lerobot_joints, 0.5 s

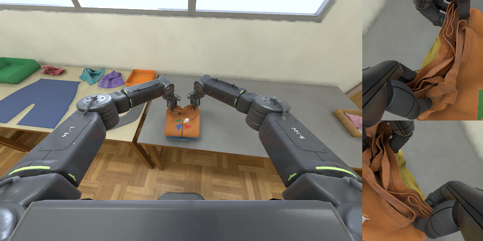R joints 72 15 -88 54 71 -62 22, 622 -83 897, -33 -12 -94, 88 32 -35, 3, tips 15 36 103, 17 52 106, 3 51 105, -10 46 103, -24 47 92. L joints 73 13 -92 56 72 -61 25, 611 54 893, -33 12 -94, -87 34 35, 5, tips 14 -35 103, 18 -52 105, 4 -52 105, -11 -49 103, -24 -49 92. Torso joints 801. Base. Head 0 54. Camera 128 0 1460, 58 0 -82, 0 -100 0
{"right_j1.pos": 72.0, "right_j2.pos": 15.3, "right_j3.pos": -88.1, "right_j4.pos": 53.7, "right_j5.pos": 71.4, "right_j6.pos": -61.8, "right_j7.pos": 21.7, "right_grip.pos": 4, "right_thumb_x.pos": 14.7, "right_thumb_y.pos": 35.6, "right_thumb_z.pos": 103.2, "right_index_x.pos": 17.2, "right_index_y.pos": 51.6, "right_index_z.pos": 105.5, "right_middle_x.pos": 3.0, "right_middle_y.pos": 50.8, "right_middle_z.pos": 105.2, "right_ring_x.pos": -10.3, "right_ring_y.pos": 46.1, "right_ring_z.pos": 102.5, "right_little_x.pos": -23.7, "right_little_y.pos": 47.0, "right_little_z.pos": 91.8, "left_j1.pos": 73.0, "left_j2.pos": 13.2, "left_j3.pos": -91.8, "left_j4.pos": 55.6, "left_j5.pos": 72.1, "left_j6.pos": -60.8, "left_j7.pos": 25.4, "left_grip.pos": 6, "left_thumb_x.pos": 13.5, "left_thumb_y.pos": -34.8, "left_thumb_z.pos": 102.9, "left_index_x.pos": 18.5, "left_index_y.pos": -52.5, "left_index_z.pos": 104.7, "left_middle_x.pos": 3.6, "left_middle_y.pos": -51.9, "left_middle_z.pos": 104.6, "left_ring_x.pos": -10.7, "left_ring_y.pos": -49.0, "left_ring_z.pos": 102.6, "left_little_x.pos": -23.6, "left_little_y.pos": -49.4, "left_little_z.pos": 91.6, "t1.pos": 800.7, "forward.pos": 0.0, "left.pos": 0.0, "turn_left.pos": 0.0, "pan.pos": 0.0, "tilt.pos": 54.5}

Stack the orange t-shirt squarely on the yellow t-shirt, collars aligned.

{"right_j1.pos": 71.3, "right_j2.pos": 13.5, "right_j3.pos": -88.0, "right_j4.pos": 50.0, "right_j5.pos": 71.6, "right_j6.pos": -61.3, "right_j7.pos": 20.1, "right_grip.pos": 0, "right_thumb_x.pos": 14.9, "right_thumb_y.pos": 53.1, "right_thumb_z.pos": 94.9, "right_index_x.pos": 17.1, "right_index_y.pos": 38.2, "right_index_z.pos": 100.7, "right_middle_x.pos": 3.6, "right_middle_y.pos": 46.5, "right_middle_z.pos": 102.8, "right_ring_x.pos": -10.2, "right_ring_y.pos": 45.3, "right_ring_z.pos": 102.3, "right_little_x.pos": -23.6, "right_little_y.pos": 47.0, "right_little_z.pos": 91.8, "left_j1.pos": 72.4, "left_j2.pos": 11.8, "left_j3.pos": -91.9, "left_j4.pos": 52.9, "left_j5.pos": 71.9, "left_j6.pos": -60.4, "left_j7.pos": 24.8, "left_grip.pos": 1, "left_thumb_x.pos": 15.5, "left_thumb_y.pos": -50.9, "left_thumb_z.pos": 95.7, "left_index_x.pos": 17.0, "left_index_y.pos": -42.1, "left_index_z.pos": 101.1, "left_middle_x.pos": 3.9, "left_middle_y.pos": -47.6, "left_middle_z.pos": 103.1, "left_ring_x.pos": -10.4, "left_ring_y.pos": -47.5, "left_ring_z.pos": 101.7, "left_little_x.pos": -23.6, "left_little_y.pos": -49.4, "left_little_z.pos": 91.6, "t1.pos": 800.7, "forward.pos": 0.0, "left.pos": 0.1, "turn_left.pos": 0.0, "pan.pos": 0.1, "tilt.pos": 54.5}
